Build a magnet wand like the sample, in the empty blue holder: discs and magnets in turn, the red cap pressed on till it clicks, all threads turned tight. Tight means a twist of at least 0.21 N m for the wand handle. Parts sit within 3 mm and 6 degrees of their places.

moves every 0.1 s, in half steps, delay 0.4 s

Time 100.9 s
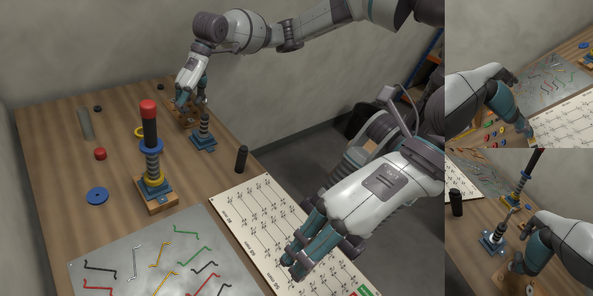C543 R488641441503600496445499417019t524531633i525586635m509554593e579613541 L550597305500600500583500556119t521513652i530370654m506370654e661585260

R453530588498490499500
R456522577500492500500
R468520559501494498500
R482510532500496500500
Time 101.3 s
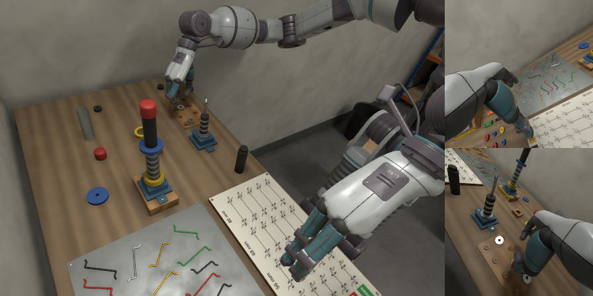C543 R477647460504600495452497412019t524531633i525586635m509554593e580610544 L550597305500600500583500556119t521513652i530370654m506370654e661585261

R495504511
R500500500502500501500
hold
hold
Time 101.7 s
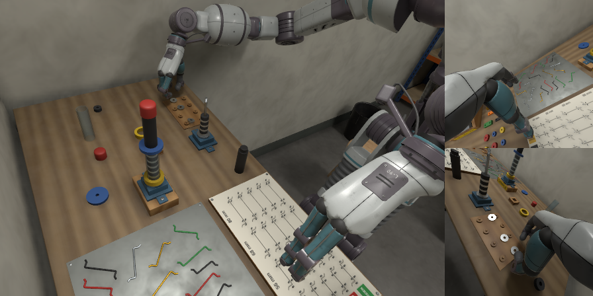C543 R469653477505600493458496409019t524531633i525586635m509554593e578608545 L550597305500600500583500556119t521513652i530370654m506370654e661585260

hold
hold
R508516486
R516532475
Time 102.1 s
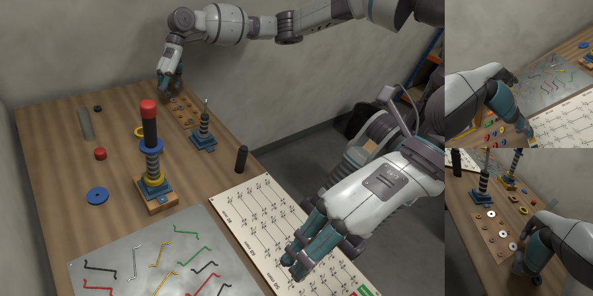C543 R468653478505600494458496409019t524531633i525586635m509554593e577608545 L550597305500600500583500556119t521513652i530370654m506370654e661585260

R514540479
R507532492
R502520499
hold
hold
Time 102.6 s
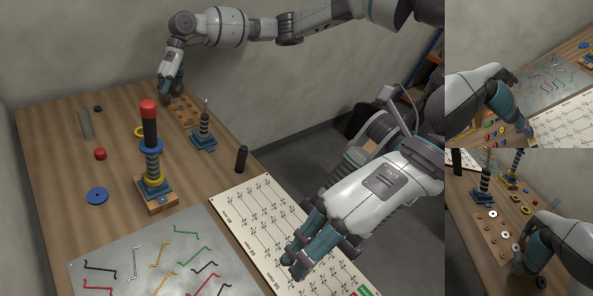C543 R470657476505600494458497409019t524531633i525586635m509554593e578609544 L550597305500600500583500556119t521513652i530370654m506370654e661585260

hold
Rt500501500i500498500
Rt500505500i500495500
hold
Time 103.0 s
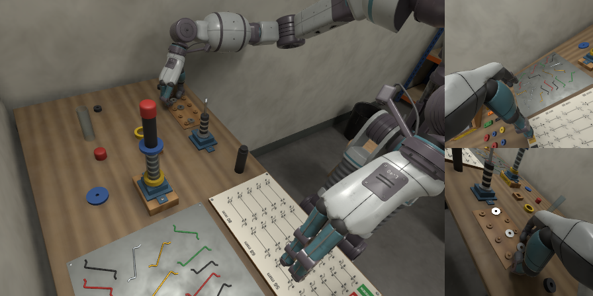C543 R471661474505600494458496409019t524531633i525586635m509554593e579611543 L550597305500600500583500556119t521513652i530370654m506370654e661585260

Ri500495500
Ri500495500
Ri500495500
Rt500502500i500495500
Rt500503500i500495500
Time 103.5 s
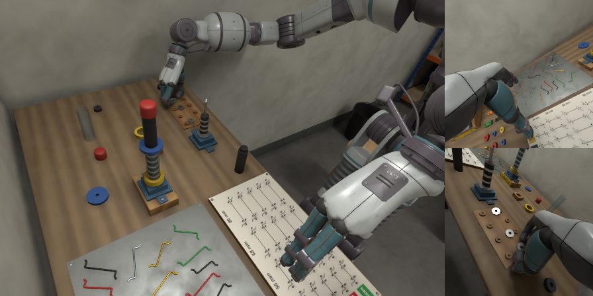C543 R471661475505600494458497409013t524535633i526581635m509554593e579611543 L550597305500600500583500556119t521513652i530370654m506370654e661585260

Rt500501500i500498499
Rt501504498i501496497m500500497
Rt501508497i501493496m500499496
Ri501493496m500500496
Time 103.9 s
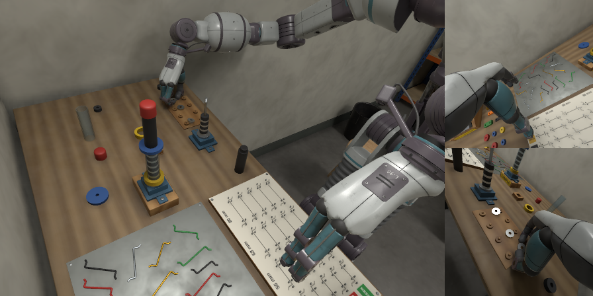C543 R471661474505600494458497409008t524536633i526576636m509554593e580611543 L550597305500600500583500556119t521513652i530370654m506370654e661585260

R498498499t501507498i501494498m500500496
R500492500t501505499i501495500m500500496
R501482496t499498503i499503504m500500505
R509466482t499500503i499501504
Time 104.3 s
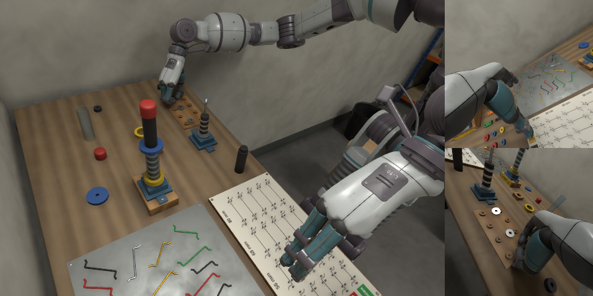C543 R471661474505600494458496409000t525542631i528569632m509554589e580611543 L550597305500600500583500556119t521513652i530370654m506370654e661585260

R513468479t499502503i499499503
R508484488t499504501m500501502
Rt500505500
Rt500502499i500497499
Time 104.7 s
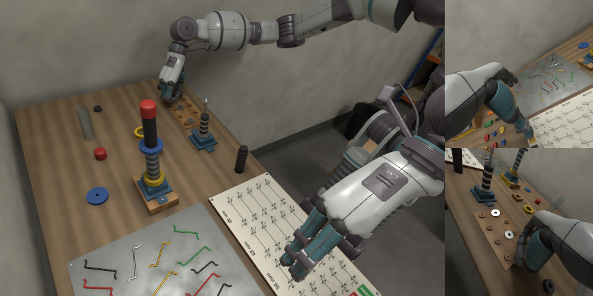C543 R471659474505600494458496409000t525546632i528567634m509553590e579610543 L550597305500600500583500556119t521513652i530370654m506370654e661585260

R496500507i501498499m500500499
R489496522t500494500i499506499
R485492531t500486501i498516499m499500500
R482490534t500484500i498517499m500500501
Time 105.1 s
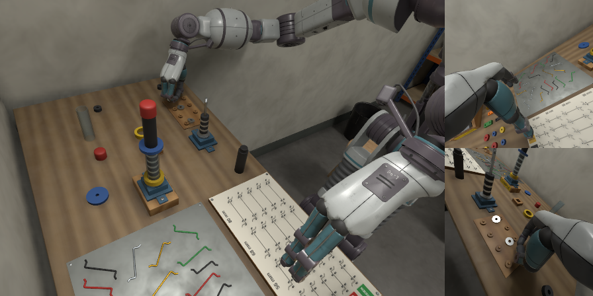C543 R472655471505600494458497409000t524549633i528566636m509554593e579610544 L550597305500600500583500556119t521513652i530370654m506370654e661585260

R484494527t500488500i498513500
hold
hold
Ri500501500
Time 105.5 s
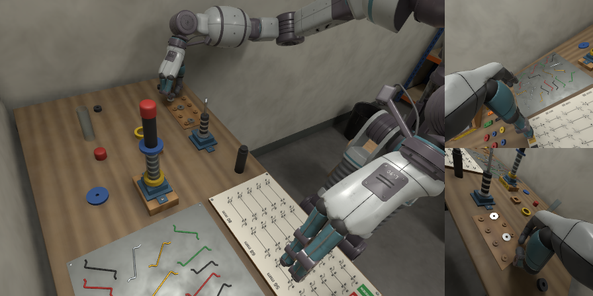C543 R470654476505600494458496409006t524539634i526576635m508554592e579609545 L550597305500600500583500556119t521513652i530370654m506370654e661585260

hold
hold
hold
hold
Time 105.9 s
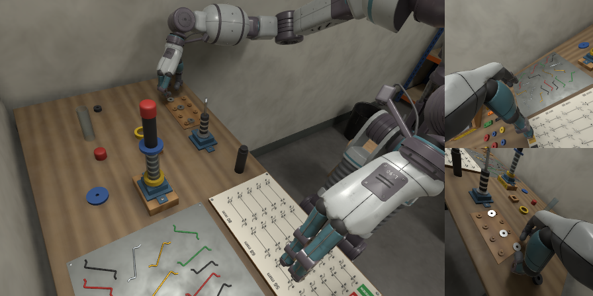C543 R469654478505600494458496409019t524531634i525585635m509554593e578608545 L550597305500600500583500556119t521513652i530370654m506370654e661585260

R498500501499506498500
R495498503497514495500
R493498504497520495500
R493500504497524495500
R494502505497522495500
R495500503497516495500
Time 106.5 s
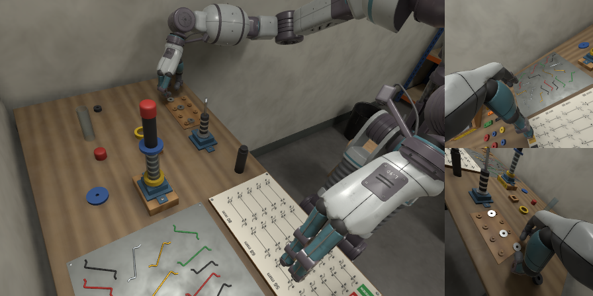C543 R468654478505600493457496410019t524531634i525586635m509554593e578608545 L550597305500600500583500556119t521513652i530370654m506370654e661585260

R496500501499508498500
R498500499
R500500500
hold
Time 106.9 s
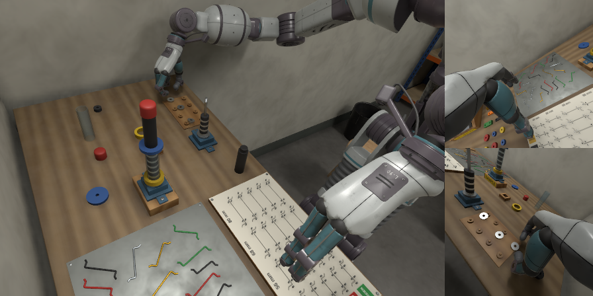C543 R467654479508599490443497418019t524531634i525586635m509554593e580609545 L550597305500600500583500556119t521513652i530370654m506370654e661585260

hold
hold
hold
R505516485
R507530471
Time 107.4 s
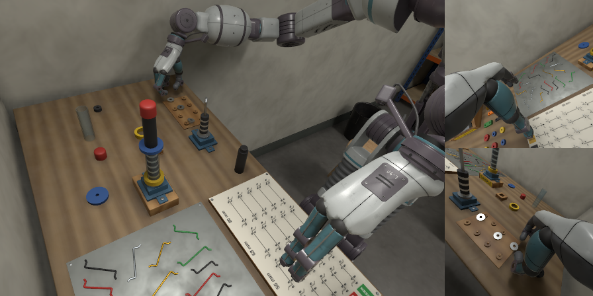C543 R467654479509599489440497420019t524531634i525586635m509554593e580609545 L550597305500600500583500556119t521513652i530370654m506370654e661585260

R507536475
R503530488
R501520498
R500508500
hold
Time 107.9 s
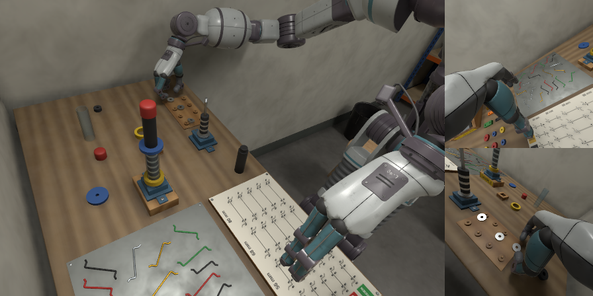C543 R468657476509599489440497420019t524531634i525586635m509554593e580611543 L550597305500600500583500556119t521513652i530370654m506370654e661585260

hold
Rt500502500i500498500
Rt500505500i500495500
hold
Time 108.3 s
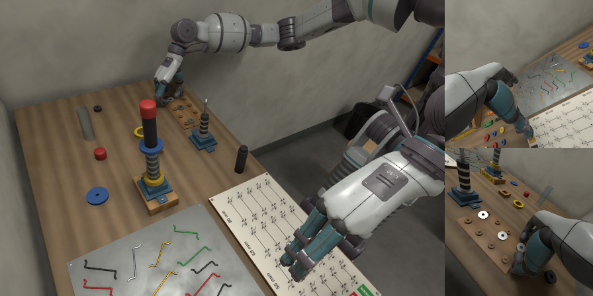C543 R468661475509599489440497420019t524531633i525586635m509554593e581612542 L550597305500600500583500556119t521513652i530370654m506370654e661585260

Ri500495500
Ri500495500
Rt500501500i500495500
Rt500502500i500495500
Rt500503500i500495500
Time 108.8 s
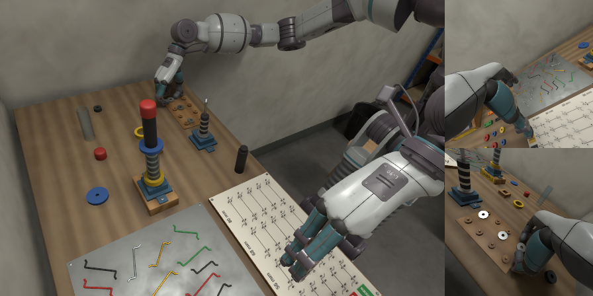C543 R468661475509599489440497420013t524535633i526582635m509554593e581612542 L550597305500600500583500556119t521513652i530370654m506370654e661585260

Rt500501500i500498499
Rt501505498i501495497m500500497
Rt501509496i502491495m500499496
Rt501510496i502490495m500499496
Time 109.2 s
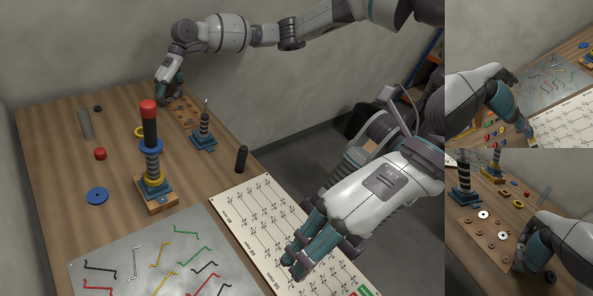C543 R468661475509599489440497420009t524536633i526577635m509554593e581613542 L550597305500600500583500556119t521513652i530370654m506370654e661585260

R500500500t501512496i502488495m500500496
R500492500m500500496
R501482498i502488494m500500496
R509466484t502509497i502492496m500500496
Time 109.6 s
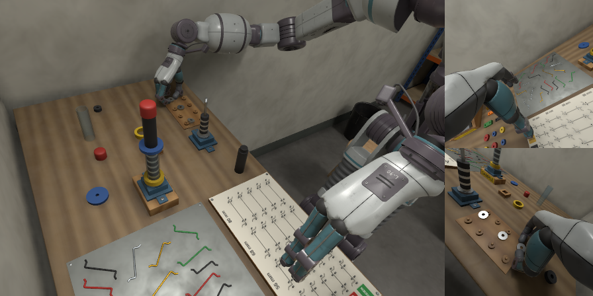C543 R468661475509599489440497420009t524536633i526576636m509554591e581613542 L550597305500600500583500556119t521513652i530370654m506370654e661585260

R521454464t502506497i501495497m500500496
R533446445m500500496
R541440433501500498500i500494497
R546438428t501507497i501493497m500501498
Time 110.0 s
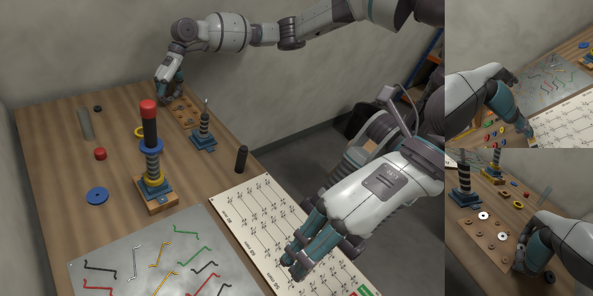C543 R468659475509599489440497420008t523536634i527575636m509554585e581612543 L550597305500600500583500556119t521513652i530370654m506370654e661585260

R544440428501500498500t501509497i502492496
R544440428501500498500t501510496i502491495m500502499
R544438428t501511496i502490495m500501499
R545438426501500498500t501512495i502489494e473496492
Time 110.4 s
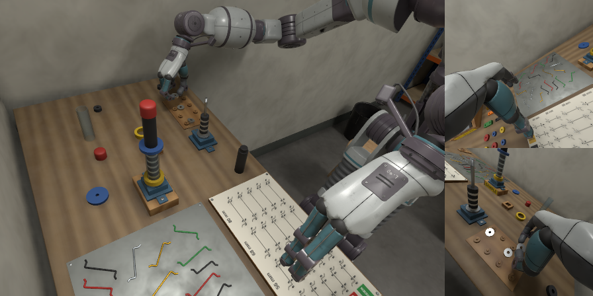C543 R474648464509599490440497420008t524536633i526576636m509554580e581610544 L550597305500600500583500556119t521513652i530370654m506370654e661585260

R546440428
R544438428
R544442429501498498500
R537450440
